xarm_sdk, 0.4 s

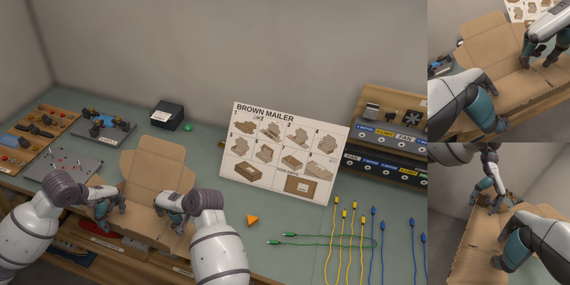R 767 -75 36, 6 15 -99, 29 94 16, 24, tips 21 27 153, 22 89 155, 9 54 93. L 701 95 27, -11 -21 -97, -99 1 11, 44, tips 24 -14 153, 21 -102 155, 9 -54 93. Base. Camera 195 -451 1009, 69 26 -68, 38 -92 3
right.set_servo_cartesian([766.6, -74.8, 36.3, 170.8, 0.6, 162.5])
right.set_gripper_position(172)
right.move_thumb(21.1, 27.3, 152.8)
right.move_index(22.0, 89.2, 154.6)
right.move_middle(8.9, 54.2, 93.3)
left.set_servo_cartesian([700.6, 95.1, 27.5, 173.5, -12.3, -89.3])
left.set_gripper_position(311)
left.move_thumb(24.2, -14.3, 153.1)
left.move_index(21.4, -102.0, 154.5)
left.move_middle(8.8, -54.5, 92.9)
base.move(0.0, 0.0, 0.0)

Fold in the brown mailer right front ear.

right.set_servo_cartesian([720.0, -150.4, 57.4, 162.4, -0.1, 159.8])
right.set_gripper_position(170)
right.move_thumb(21.2, 27.2, 152.8)
right.move_index(22.0, 88.6, 154.7)
right.move_middle(8.9, 54.2, 93.4)
left.set_servo_cartesian([700.5, 94.5, 18.6, 171.8, -12.2, -89.0])
left.set_gripper_position(331)
left.move_thumb(23.5, -15.3, 153.0)
left.move_index(20.5, -108.8, 154.5)
left.move_middle(8.8, -54.5, 93.0)
base.move(-0.2, -0.1, 0.0)
